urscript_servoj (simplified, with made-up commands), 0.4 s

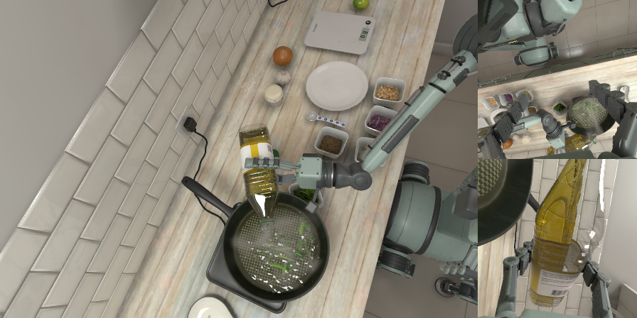R joints 143 -8 -128 98 -143 57 45, 663 173 203, 97 26 -2, 4 -6 100, 76. L joints 9 147 44 94 -18 115 -137, 270 197 329, 0 0 -100, 0 100 0, 116. Torso joints 255. Camera 467 359 882, 33 -27 -91, -90 -38 -21
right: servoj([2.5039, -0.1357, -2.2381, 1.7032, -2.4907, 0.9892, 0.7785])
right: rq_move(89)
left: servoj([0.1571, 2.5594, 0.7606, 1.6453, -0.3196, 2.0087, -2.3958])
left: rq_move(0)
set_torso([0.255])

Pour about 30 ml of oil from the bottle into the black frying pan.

right: servoj([2.5069, -0.1367, -2.2390, 1.7027, -2.4922, 0.9897, 0.7737])
right: rq_move(93)
left: servoj([0.1590, 2.5590, 0.7609, 1.6466, -0.3189, 2.0087, -2.3947])
